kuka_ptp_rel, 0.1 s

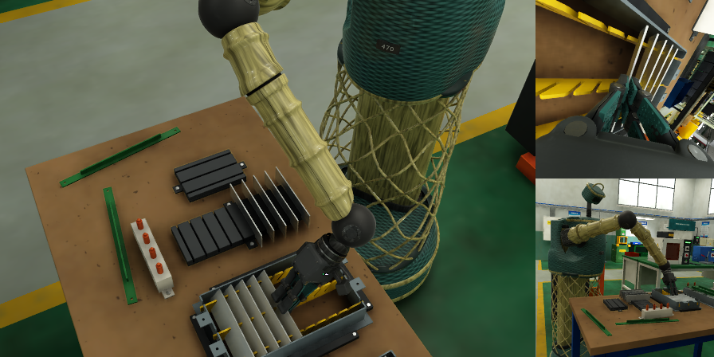R joints 108 3 46 92 72 70 40, 832 35 58, 52 -38 -76, 62 -44 65, 2. Torso joints 701. Base. Camera 1397 290 1166, -58 -30 -76, -46 89 0

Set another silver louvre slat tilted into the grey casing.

PTP_REL {A1 -0.04, A2 0.16, A3 0.13, A4 -0.05, A5 0.14, A6 -0.23, A7 -0.19}
GRIP(17.3)
